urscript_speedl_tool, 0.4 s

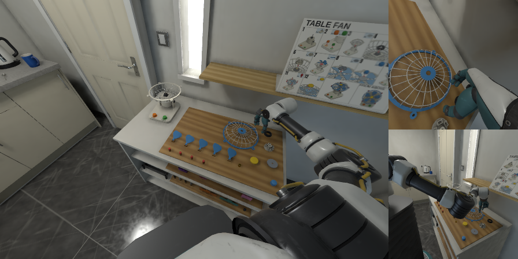R 388 598 556, 5 99 -14, -9 15 98, 58, tips 15 10 124, 24 84 125, 7 83 125, -10 40 66, -21 39 60. Base. Head -26 47. Camera 705, 0 74 67, 100 0 0

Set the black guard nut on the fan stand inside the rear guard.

speedl(in_tool([-0.169, 0.040, 0.062, -0.25, 0.14, 0.89]), a=5)
rq_move(101)
set_thumb([0.000, 0.000, 0.000])
set_index([0.000, 0.000, 0.000])
set_middle([0.000, 0.000, 0.000])
set_ring([0.000, 0.000, 0.000])
set_little([0.000, 0.000, 0.000])
set_base([0.000, 0.000, 0.000])
set_head([0.00, 0.00])
